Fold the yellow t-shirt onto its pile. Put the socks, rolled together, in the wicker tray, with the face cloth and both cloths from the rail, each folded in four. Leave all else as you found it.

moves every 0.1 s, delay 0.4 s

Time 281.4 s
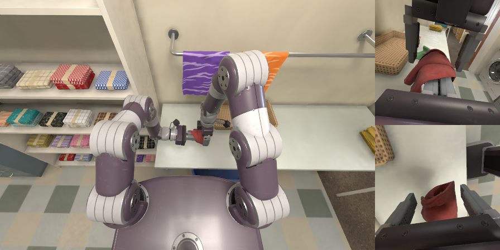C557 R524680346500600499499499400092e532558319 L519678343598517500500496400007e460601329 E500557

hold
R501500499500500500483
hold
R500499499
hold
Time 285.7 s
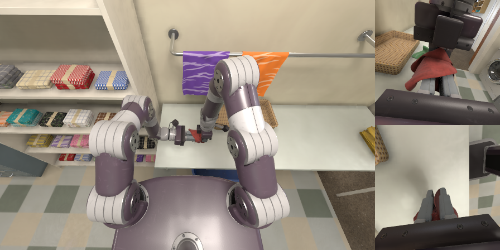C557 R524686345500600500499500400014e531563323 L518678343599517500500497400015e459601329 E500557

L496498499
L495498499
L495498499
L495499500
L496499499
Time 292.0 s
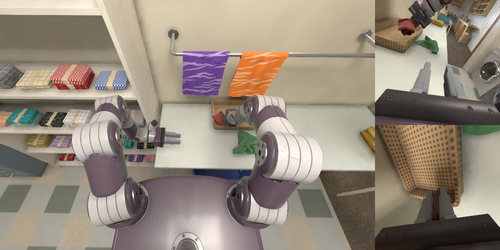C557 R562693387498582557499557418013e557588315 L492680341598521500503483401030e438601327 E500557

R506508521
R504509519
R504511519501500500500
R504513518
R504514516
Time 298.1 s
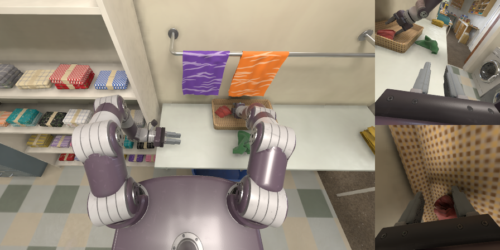C557 R583708415501571571500571429058e569616329 L492680341598521500503483401030e438600327 E500557

R503486491
R501494496500500499500
hold
hold
hold
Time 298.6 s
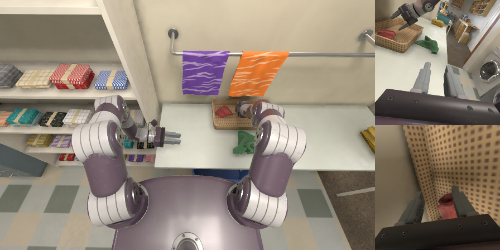C557 R587698410505572569501569428058e569606325 L492680341598521500503483401030e438600327 E500557

hold
R499498499
hold
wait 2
R497496486 L500498501495494502503
R494494473500500499497 L500496503490488504504
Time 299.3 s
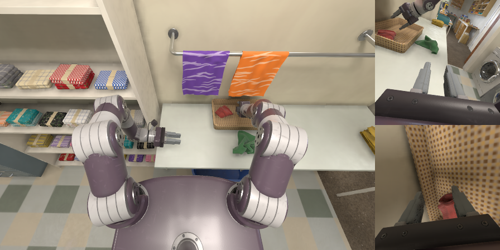C557 R587698410505572569501569428058e569605324 L492680341598521500503483401030e438600327 E500557

R493493468 L500495503489486505500
R493494468 L500495503489486506500
R492494470500501500500 L501496505489486506500
R492494472500501499500 L501496505489486506504
R492493474 L500496505489486505500
R491492475500500499497 L499496504489486505500
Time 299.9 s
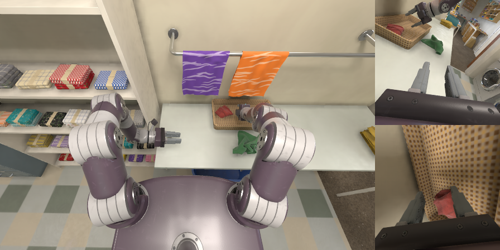C557 R586696402506572570502570428055e567602317 L492679342596526510517473405034e438596326 E500557

R491492476 L500495504488486506500
R491492477501500500500 L500495504488486506503
R491491480 L500495504489486506500
R491491482500500499500 L500495504489486506500
R491490484 L499495504489486505500
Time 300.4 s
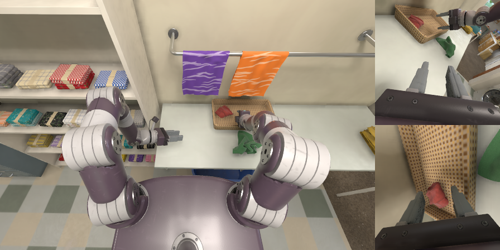C557 R582692388508571570502570428052e563597305 L492677345588539527544457421038e442585323 E500557

R491490485500500499497 L499495504489486505504
R490490487 L499495503489486506500
R489489489500500501500 L500495503489486505500
R489489490 L500494504491485501500
R489488490500500501500 L500493504493484497500
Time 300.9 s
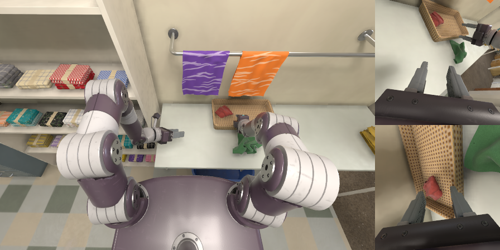C557 R577688378509570570503570429052e561589301 L492675348574555538566448446041e449574318 E500557

R488487490499500501500 L500493504494483495500
R488487491499500502497 L500492504495483495500
R488487491 L500492504495483495500
R488486492 L500492505495483495500
R487485493500500501500 L500492504495483495500
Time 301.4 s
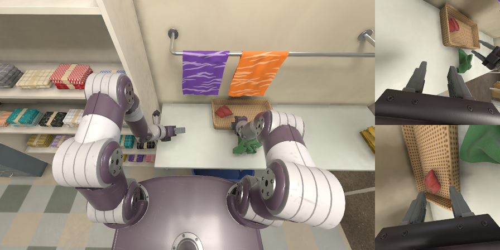C557 R572682372509570570503571429049e558582297 L492672350560566545579444476045e456566314 E500557

R487485494500500502500 L500492505495483495500
R487485494 L500492504494483495500
R487485495499499501500 L500492504494483494500
R486484497 L500492505495483494500
R486483498499500501500 L500492505495483495500
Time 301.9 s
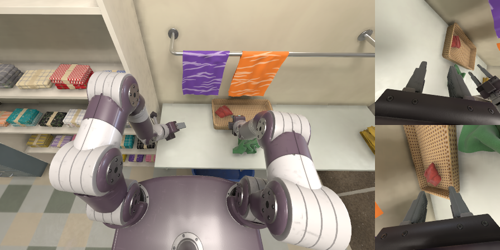C557 R565675368508571570501570429046e554575292 L492669353550565556576436507045e461562310 E500557

R488483498497500502500 L499491504494483495500
R489483497495499502500 L499491504494483495500
R490483497495498502500 L499491505495483495500
R491482497494498501500 L500491505495484495500
R491482497494499501500 L502487503493488496500
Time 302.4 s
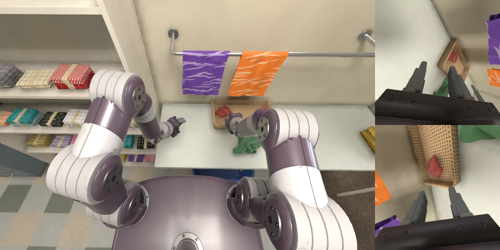C557 R559667366506572569500569428046e551567289 L492665356538567563562431536045e466558306 E500557

R490483497494499502500 L504483502491492497500
R490483497494499502500 L505481502490494497500
R490482497494499501500 L505481502490494497500
R490482497494499501500 L505481501490493497500
R491483497494499501500 L505481501490492497500
